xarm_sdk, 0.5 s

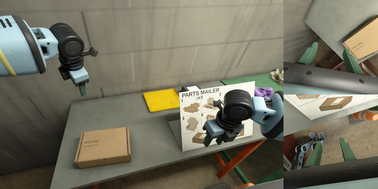R 337 -339 162, 0 -1 -100, -1 -100 1, 43. L 579 162 324, 29 18 -94, -81 -48 -34, 62. Base. Head -10 40. Camera 120 -14 635, 76 -13 -64, -17 -98 0
right.set_servo_cartesian([336.5, -339.0, 161.6, 179.5, 0.1, -0.7])
right.set_gripper_position(334)
left.set_servo_cartesian([578.8, 162.2, 324.3, -160.1, 0.1, -59.3])
left.set_gripper_position(481)
base.move(0.0, 0.0, 0.0)
head.move(-10.0, 40.0)

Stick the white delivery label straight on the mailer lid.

right.set_servo_cartesian([337.0, -339.5, 161.0, 179.6, 0.2, -0.6])
left.set_servo_cartesian([579.3, 161.5, 323.6, -160.1, 0.2, -59.3])
base.move(36.4, -68.8, -5.4)
head.move(-9.9, 40.0)
